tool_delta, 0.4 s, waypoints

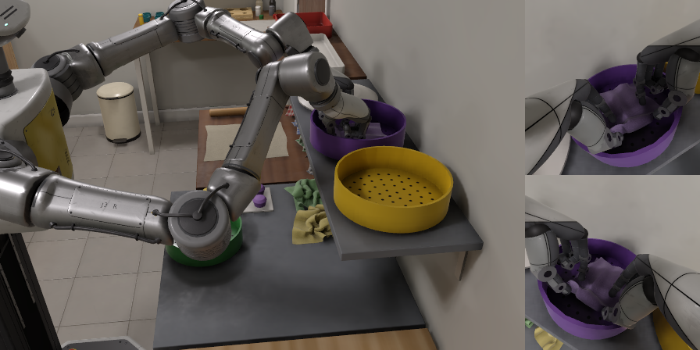R 164 541 1003, -6 95 31, 98 0 19, 10, tips 15 32 134, 17 69 135, 7 48 80, -11 44 71. L 157 541 1081, 0 95 -31, -100 0 2, 10, tips 15 -31 134, 16 -69 136, 7 -47 80, -11 -43 71. Base. Camera 919, -1 54 84, 100 3 0

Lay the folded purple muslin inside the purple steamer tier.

R499500505500500500499t500500500i500500500m500500500r500500500 L498500506500500500499t500500500i500499500m500500499r500500500 B500500500
